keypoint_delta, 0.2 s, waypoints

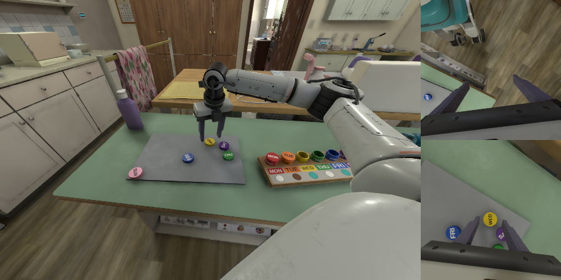R 1 372 469, -6 98 18, 94 0 34, 65. L -392 181 39, 0 100 0, -85 0 -52, 128. Head -32 40. Camera 1363, 0 64 77, 100 0 0

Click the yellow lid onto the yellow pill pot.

R500507500498499502498501502 L500500500501500499501500500 E501501
